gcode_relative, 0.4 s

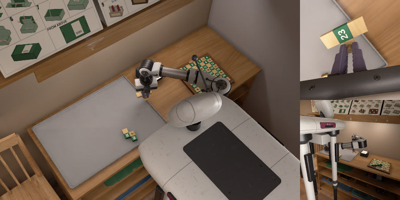R 619 -146 107, 0 0 -100, -49 -87 0, 11. Base. Camera -209 531 1593, 44 -37 -82, -62 -78 3

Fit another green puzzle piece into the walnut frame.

G91 G1 X-20.3 Y-94.2 Z1.0 A-0.1 B-0.1 C-19.0 S0.5
